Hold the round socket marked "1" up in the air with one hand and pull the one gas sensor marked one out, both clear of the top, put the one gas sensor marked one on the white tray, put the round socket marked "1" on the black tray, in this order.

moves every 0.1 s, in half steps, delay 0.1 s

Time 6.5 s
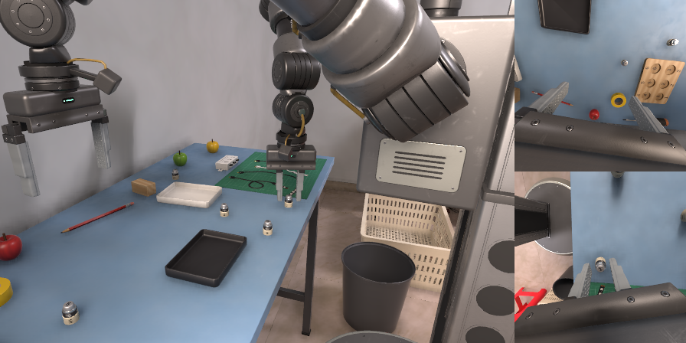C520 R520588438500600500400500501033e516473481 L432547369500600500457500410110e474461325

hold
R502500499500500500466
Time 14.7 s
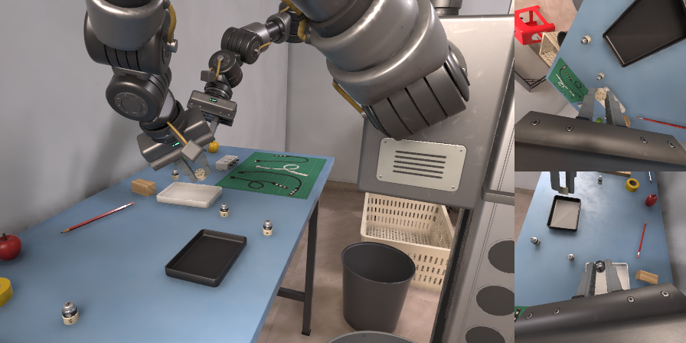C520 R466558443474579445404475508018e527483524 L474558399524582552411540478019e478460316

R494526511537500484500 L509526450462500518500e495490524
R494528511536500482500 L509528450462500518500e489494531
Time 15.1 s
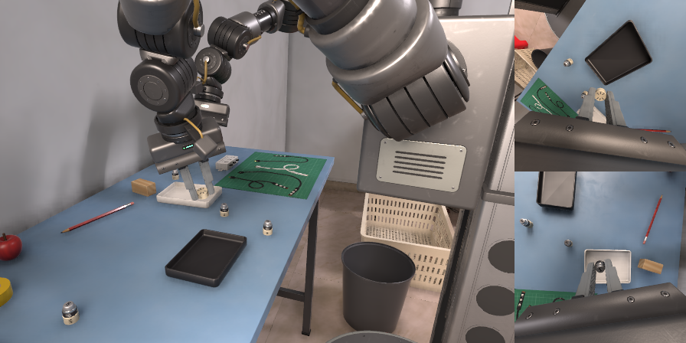C520 R465563446484593466401485503018e521476508 L476563389513595528407522469019e478458320

R494526511537500484500 L509522455463500516500e481492558
R496536511535500485500 L508518462471500513500e484494553
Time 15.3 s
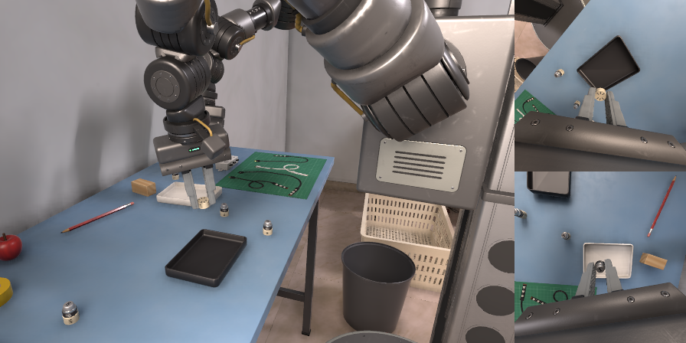C520 R464566447490597478400490501018e519474498 L477565385507598516406512467019e476458324

R496546511529500487500 L506510473481500511500e489498540
R496558506520500491500e473552446 L503506486490500507500e492500521
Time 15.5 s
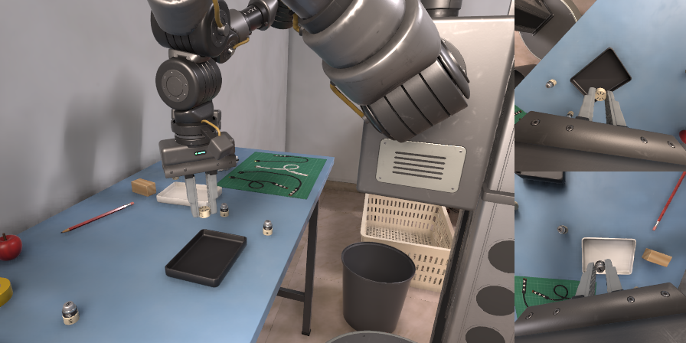C520 R463569448495599490400495501018e516475488 L478567380503600505406504466019e474457330

R497564503511500495500e473568479
R501562502506500498500e480562498
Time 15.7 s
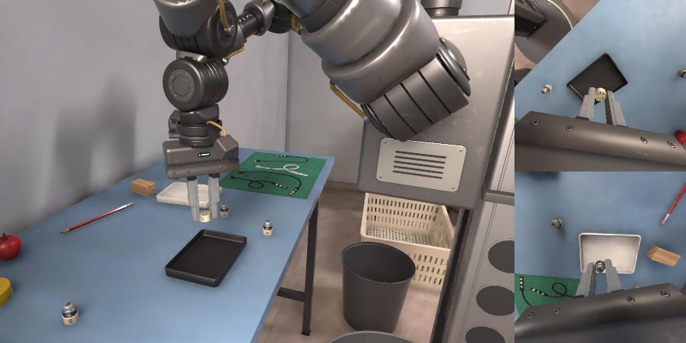C520 R463574449499600498400499501018e514479482 L478568379500600501406500466019e473457332

R501550502
R502530499
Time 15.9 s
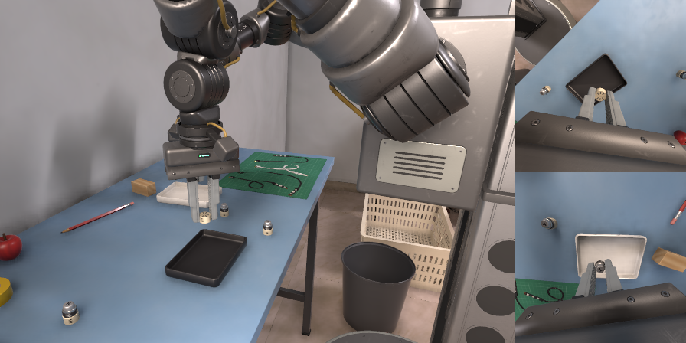C520 R463581449500600500400500501018e512486481 L478568379500600500406500466019e473457332

R500512500
hold
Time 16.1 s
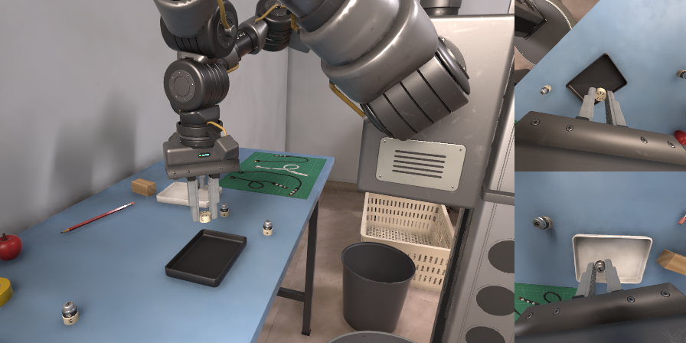C520 R463584449500600500400500500018e511488481 L478568379500600500406500466019e473457332

hold
hold
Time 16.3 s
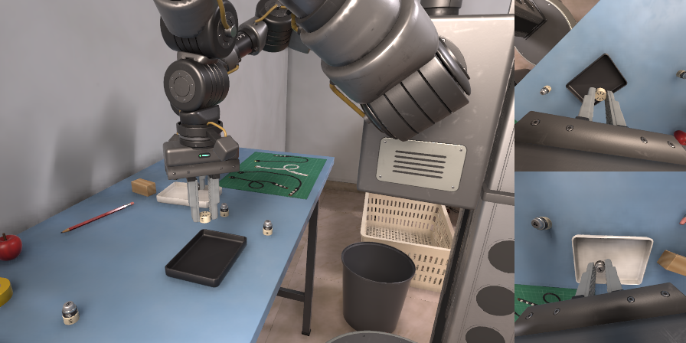C520 R463585449500600500400500500018e511488481 L478568379500600500406500466019e473457332

R500502500
R502506499
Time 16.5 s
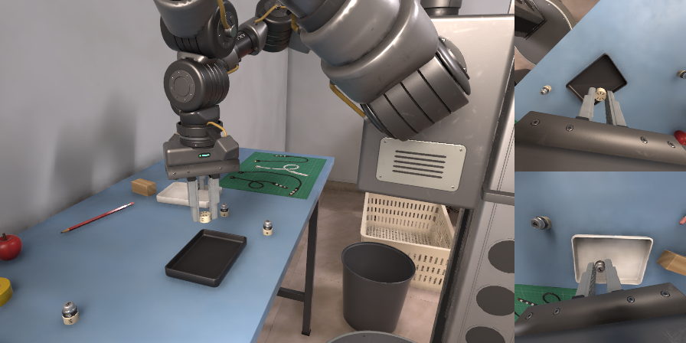C520 R463585449500600500400500500018e511488481 L478568379500600500406500466019e473457332

R502510499e497514503
R500510500e496520506
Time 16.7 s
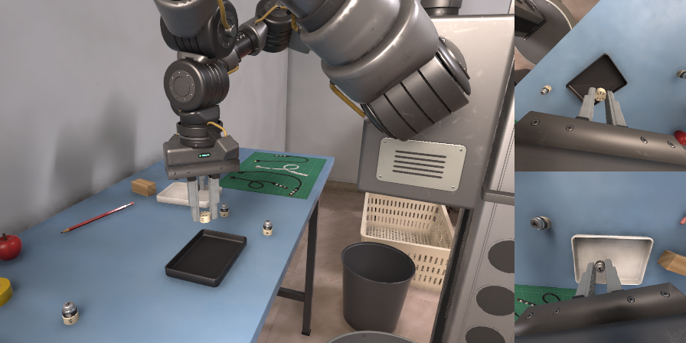C520 R463585449500600500400500500018e511489481 L478568379500600500406500466019e473457332

R498512501
R500512500
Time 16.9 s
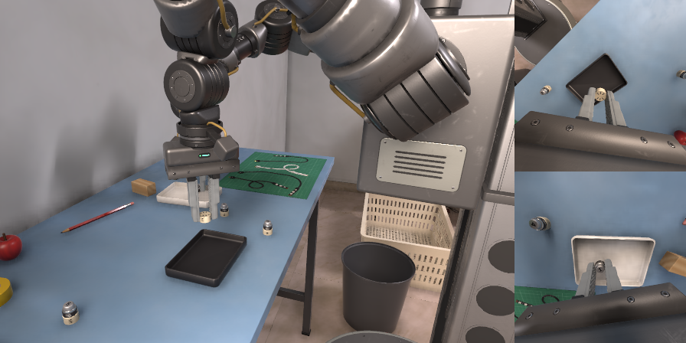C520 R463586449500600500400500501018e510491482 L478568379500600500406500466019e473457332

R502512499
R500508500
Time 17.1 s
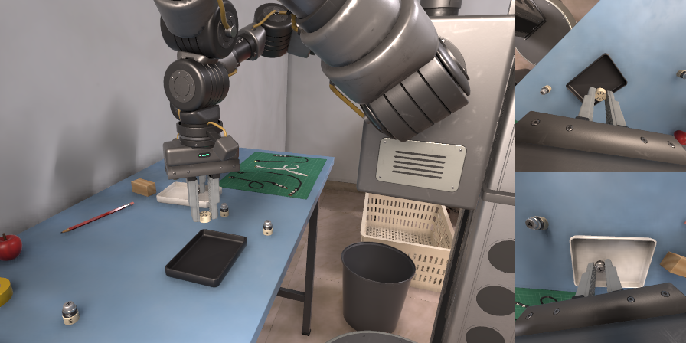C520 R463587449500600500400500501018e510492482 L478568379500600500406500466019e473457332

R500506500
R500506500
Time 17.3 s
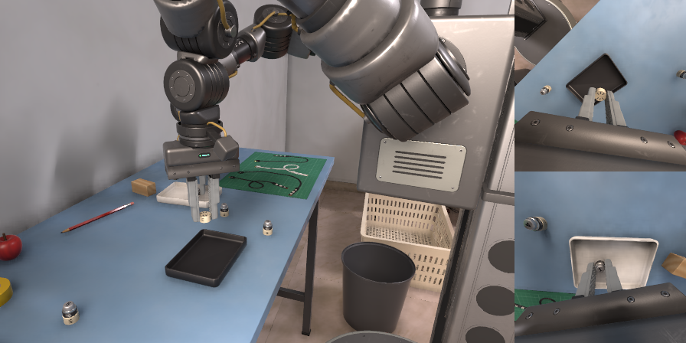C520 R463588449500600500400500501018e510493482 L478568379500600500406500466019e473457332

hold
R500506500
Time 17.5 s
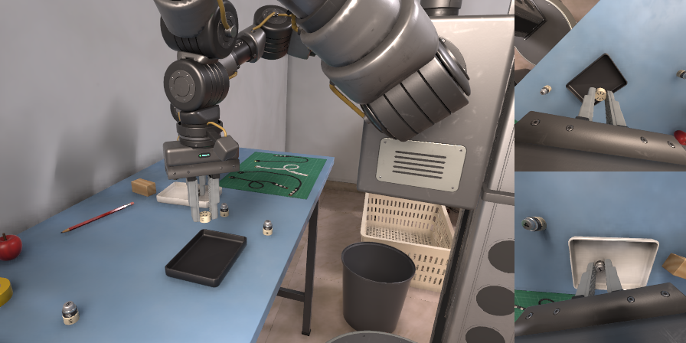C520 R463589449500600500400500500018e510493482 L478568379500600500406500466019e473457332

R500500500
hold
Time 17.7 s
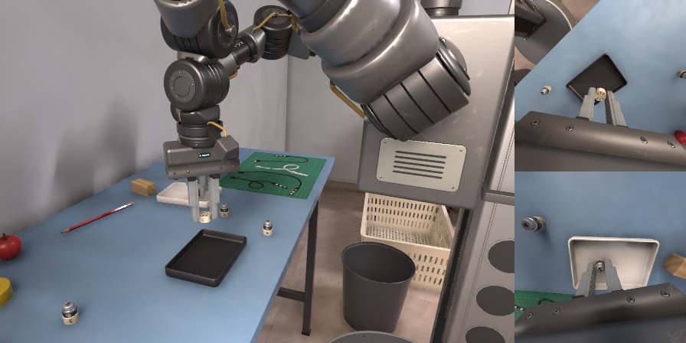C520 R463589449500600500400500501018e510493482 L478568379500600500406500466019e473457332

hold
hold
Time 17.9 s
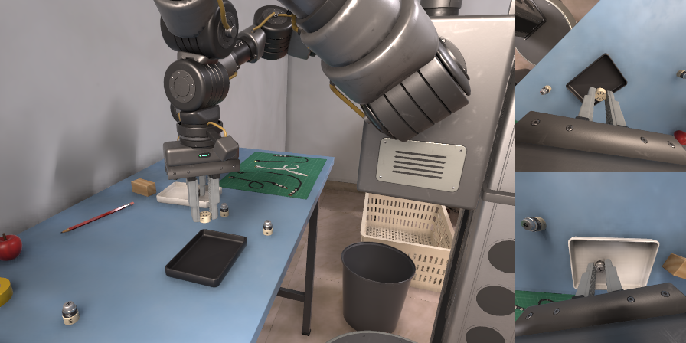C520 R463589449500600500400500500018e510493482 L478568379500600500406500466019e473457332

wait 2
R501500502500500500516
hold
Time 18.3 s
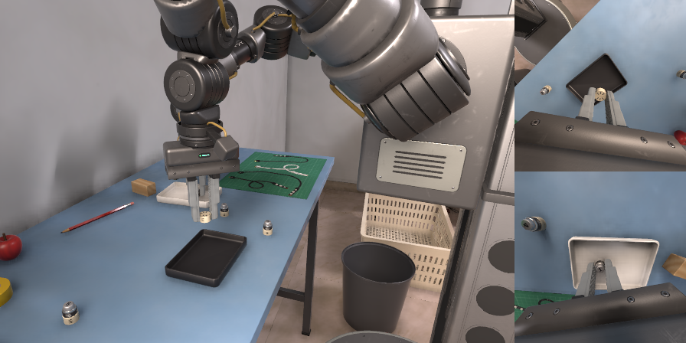C520 R463589449500600500400500500018e510493482 L478568379500600500406500466019e473457332

hold
hold
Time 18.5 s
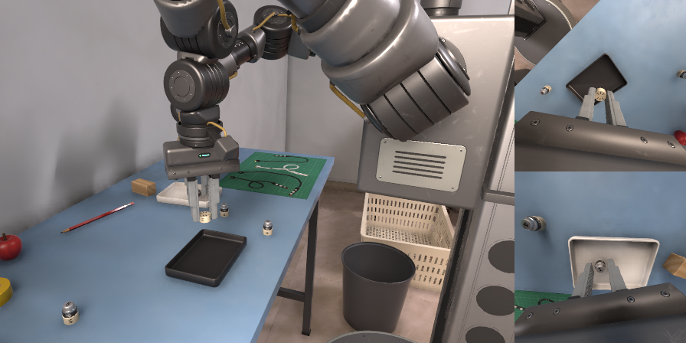C520 R463589449500600500400500501033e510493482 L478568379500600500406500466019e473457332

R502490499 L500508500
R502468499 L500524500e478532499
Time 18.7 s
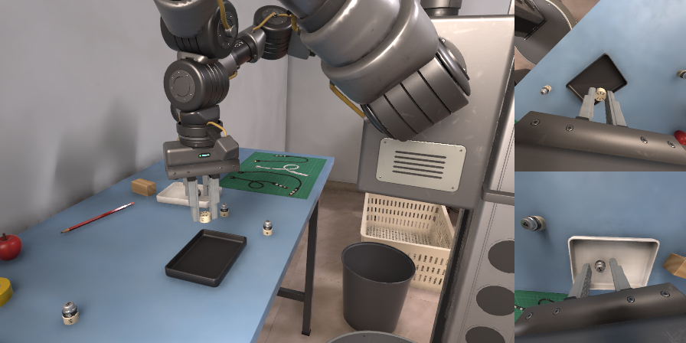C520 R463589449500600500400500500034e510493482 L478568379500600500406500466019e473457332

R500440500500500500506 L500542500e464552502
R498416501 L500554500e460558508
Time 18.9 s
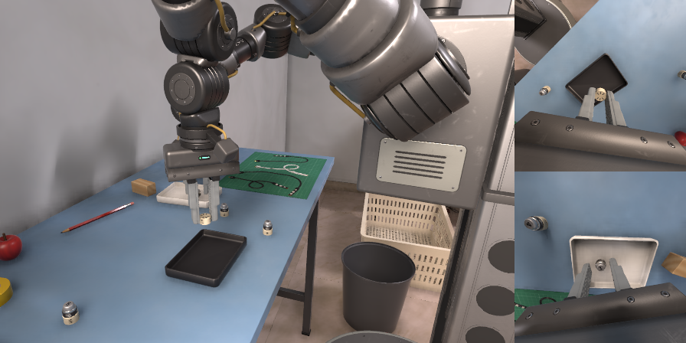C520 R463587449500600500400500500034e510491482 L478570379500600500406500466019e472459333

R500404500500502500524 L500558500
R500398500 L502560499
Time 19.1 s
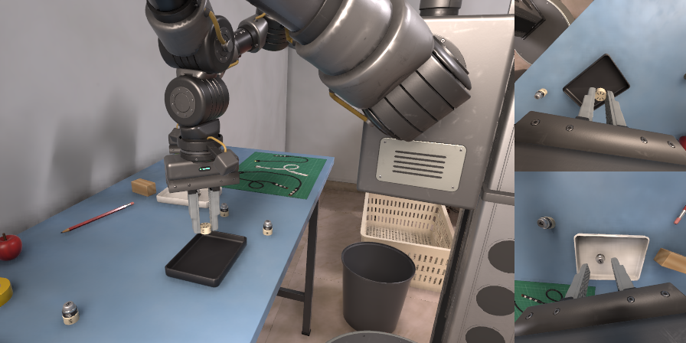C520 R463579449500600500400500500040e511486482 L478575379500600500406500466019e468465333

R501408502499500498516 L502556499
R500430500499500498500 L500546500
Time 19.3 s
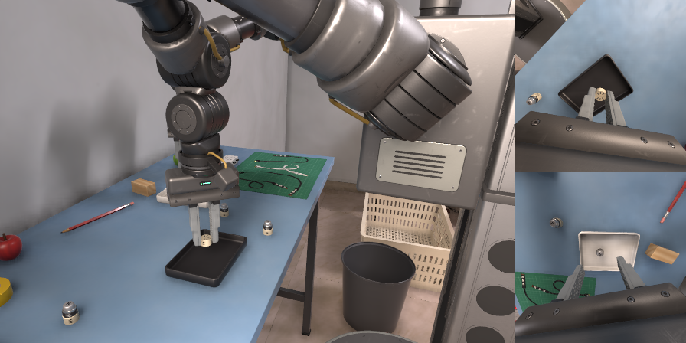C520 R463569449500600500400500501060e513480482 L478581379500600500406500466019e465470335

R500458500 L500532500
R500480500
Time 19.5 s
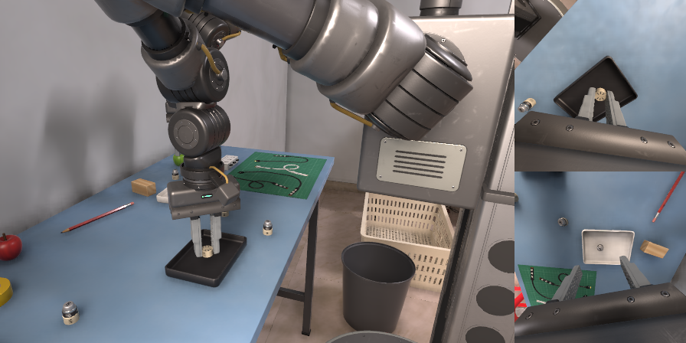C520 R463562449500600500400500501070e515475481 L478586379500600500406500466019e462474337

hold
hold
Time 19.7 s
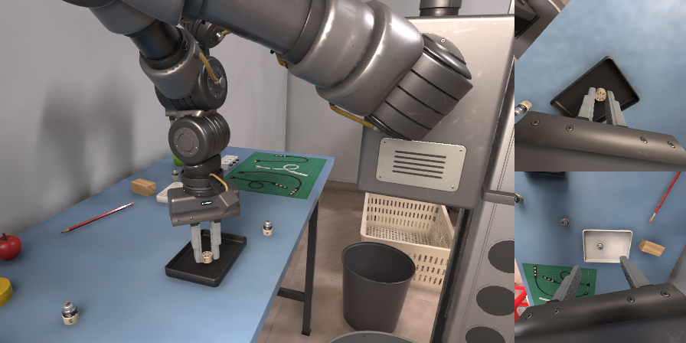C520 R463559449500600500400500501070e516474481 L478588379500600500406500466019e461475338

hold
L500500500
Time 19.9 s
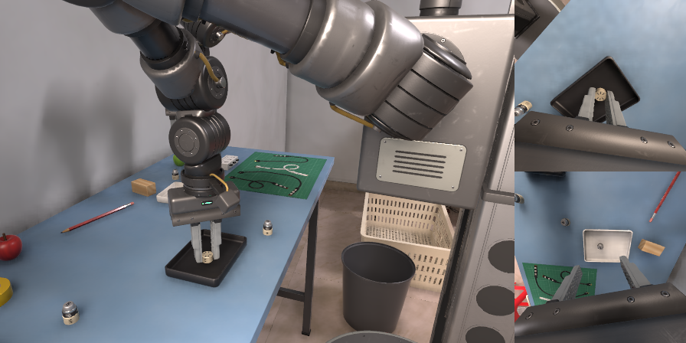C520 R463559449500600500400500501070e516474481 L478588379500600501406500466019e461475337

L500504500
L500508500
L500510500
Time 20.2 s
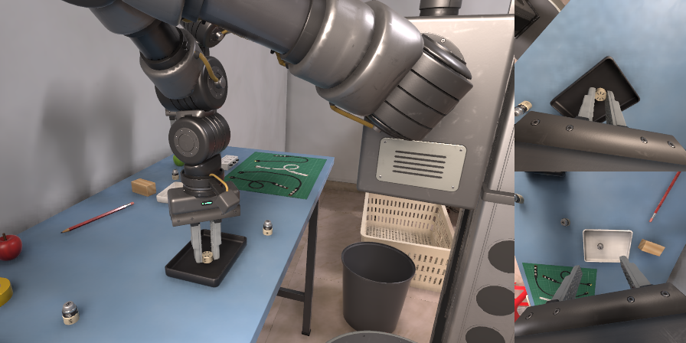C520 R463559449500600500400500501070e516474481 L478588379500600501406500466019e461476338

L500508500
L500506500
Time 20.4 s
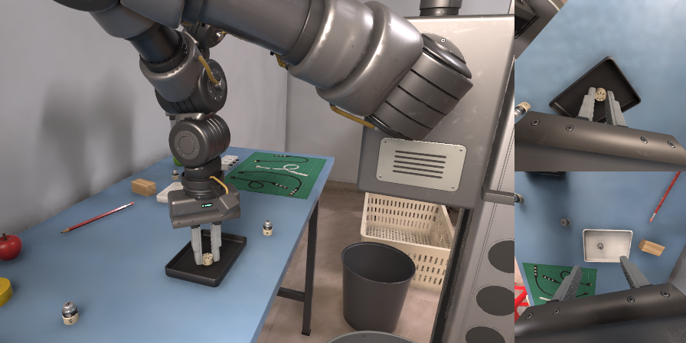C520 R463559449500600500400500501070e516474481 L478589379500600500406500466019e461476338

L500504500
L501504502
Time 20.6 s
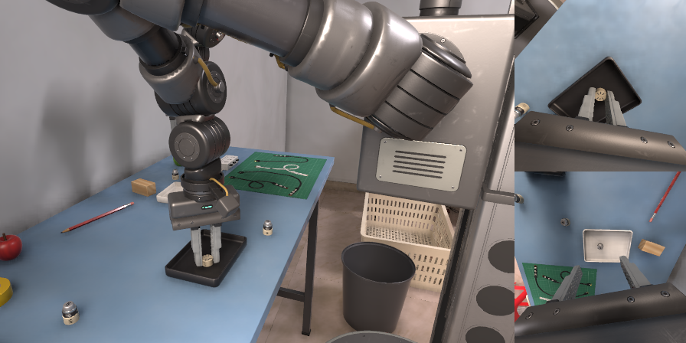C520 R463559449500600500400500501070e516474481 L478590379500600500406500466019e461477338

L500500500
hold
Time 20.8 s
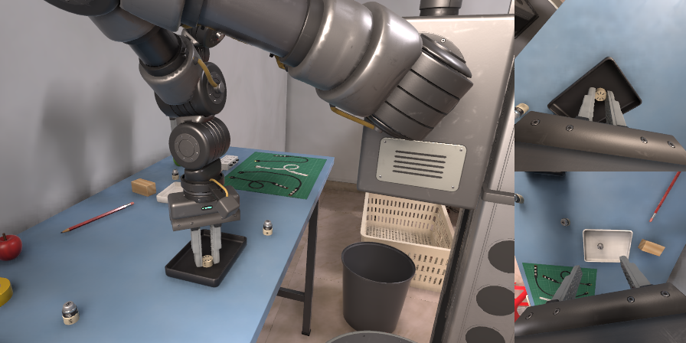C520 R463559449500600500400500501070e516474481 L478590379500600500406500466019e460477338

L500500500
hold
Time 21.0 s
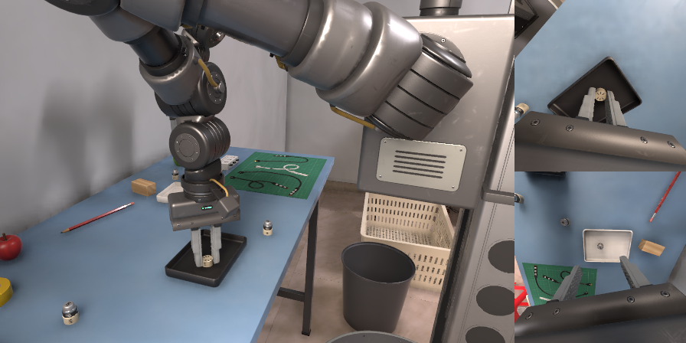C520 R463559449500600500400500501070e516474481 L478590379500600500406500466019e460477338

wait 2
L500500500500500500515
hold
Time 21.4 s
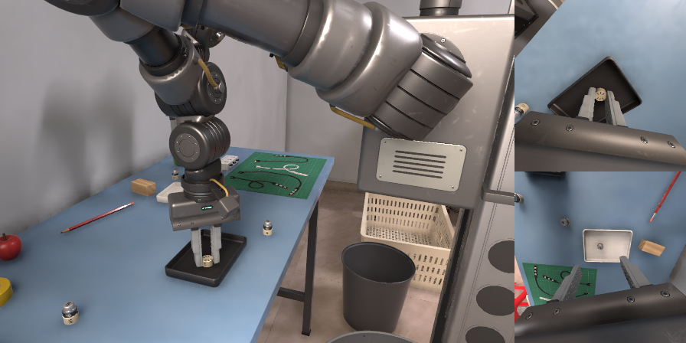C520 R463559449500600500400500501070e516474481 L478590379500600500406500466019e460477338

hold
hold
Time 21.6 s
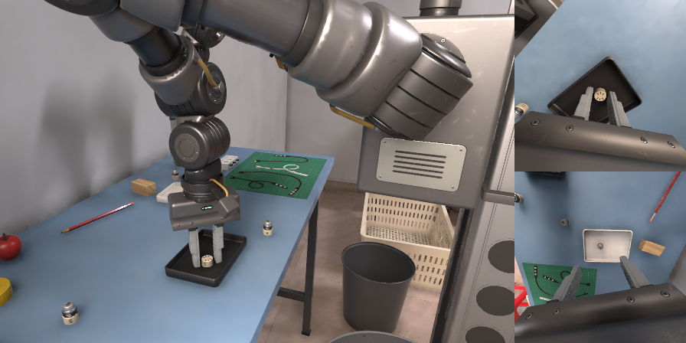C520 R463559449500600500400500501070e516474481 L478590379500600500406500466033e460477338

hold
L501484502
L503460501500500500503
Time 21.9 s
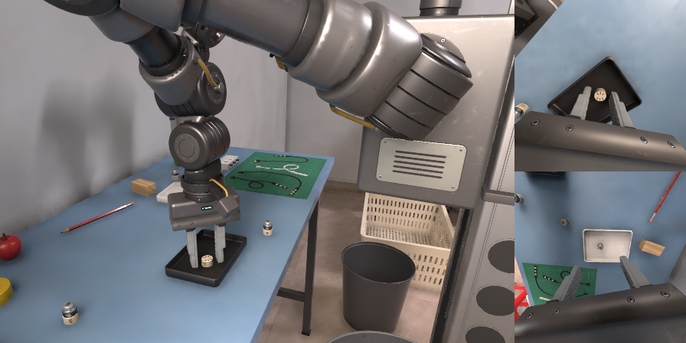C520 R463559449500600500400500501070e516474481 L478590379500600500406500466034e460477338

L500430500
L502408499500500500523
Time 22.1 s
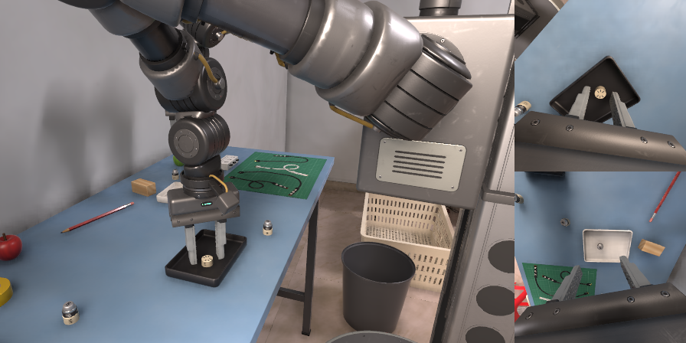C520 R462559449500600500400500501070e516474481 L478587379500600501406500466037e462474337

L500398500e554428457
L503398501500500500519e550444450
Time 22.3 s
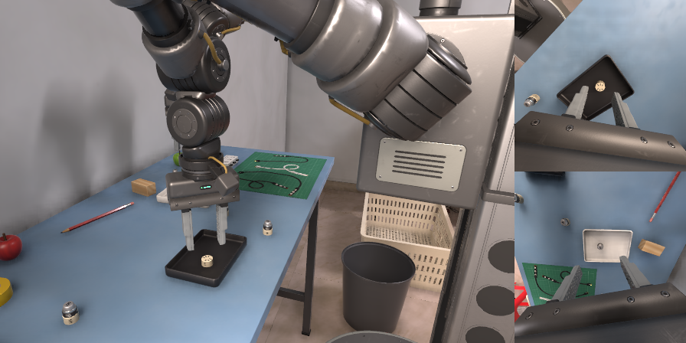C520 R463559449500600500400500501070e516474481 L478579379500600501406500466051e466467335

L500416500e541462458
L500438500
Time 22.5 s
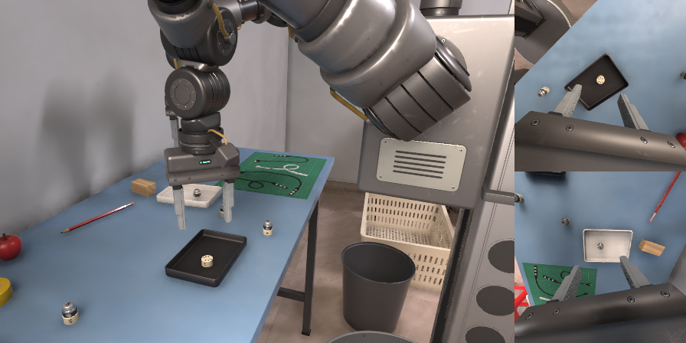C520 R463559449500600500400500501070e516474481 L478568379500600501406500466070e471461330

L500466500
hold
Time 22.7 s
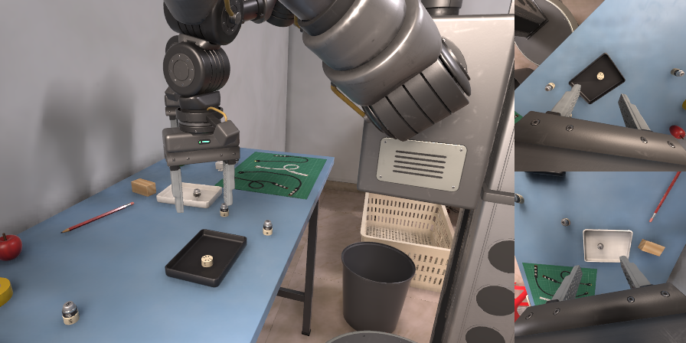C520 R463559449500600500400500501070e516474481 L478562378499600501406500466070e475458326

hold
L498500501
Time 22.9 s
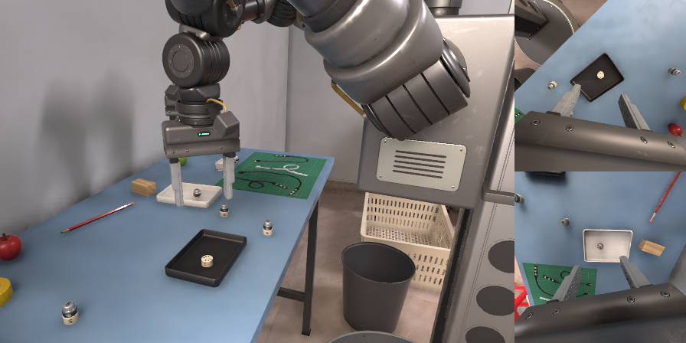C520 R463559449500600500400500501070e516474481 L479560379500600501406500466070e476457326

hold
hold
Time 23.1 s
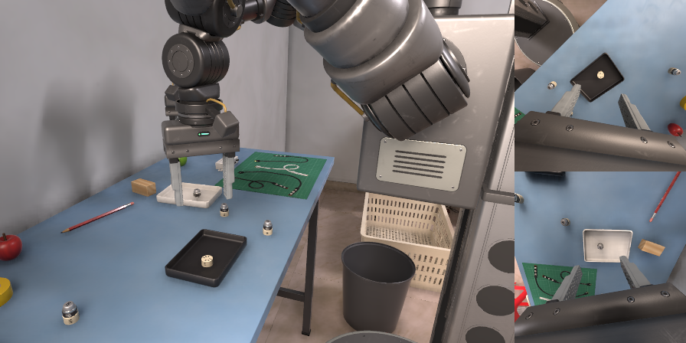C520 R463559449500600500400500501070e516474481 L478560379500600501406500466070e476457326

hold
hold
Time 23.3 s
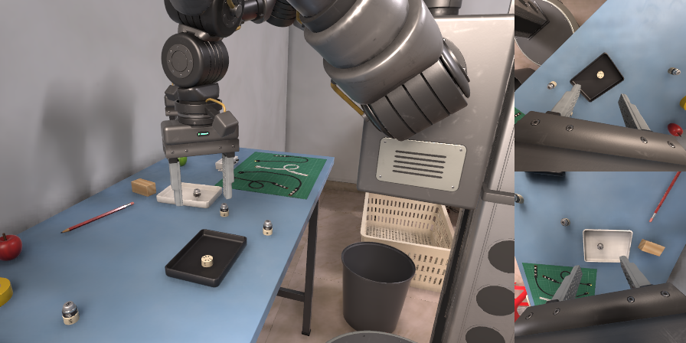C520 R463559449500600500400500501070e516474481 L478560379500600501406500466070e476457326

hold
hold
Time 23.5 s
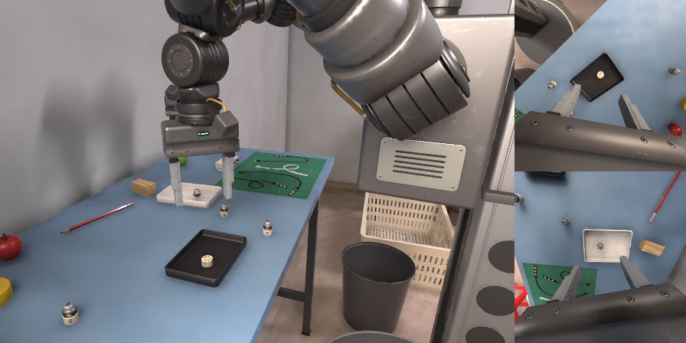C520 R463559449500600500400500501070e516474481 L478560379500600501406500466070e476457326

hold
hold
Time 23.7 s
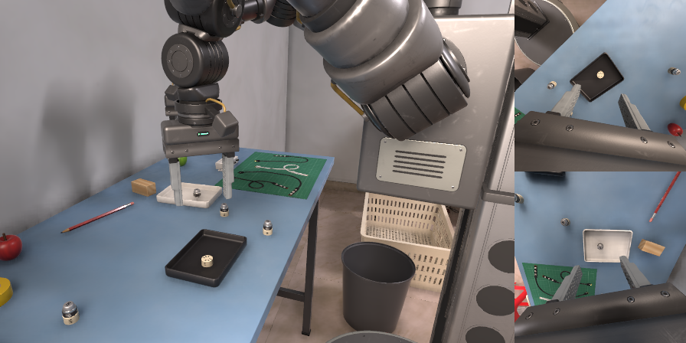C520 R463559449500600500400500501070e516474481 L478560379500600501406500466070e476457326

hold
hold
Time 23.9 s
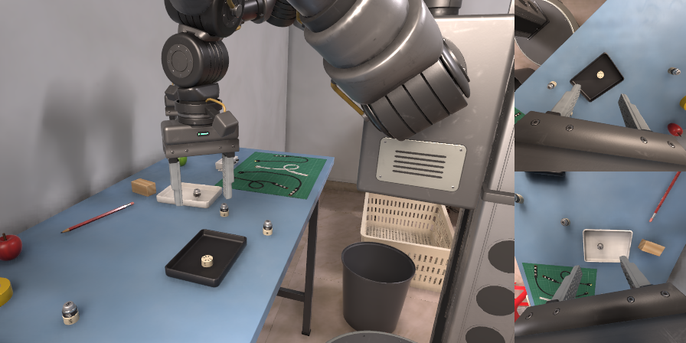C520 R463559449500600500400500501070e516474481 L478560379500600501406500466070e476457326

done
